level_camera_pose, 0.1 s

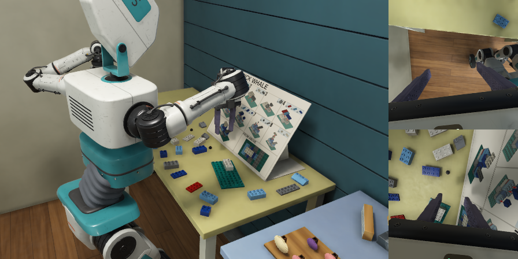R 146 664 1306, 0 100 0, 89 0 45, 61. L -431 596 1459, 0 100 0, 66 0 -75, 128. Base. Camera 1569, 1 45 89, 100 -1 0
R536666577500600500589500545061 L392649615500600500566500425128 B500500500

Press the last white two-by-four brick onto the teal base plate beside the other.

B500500552
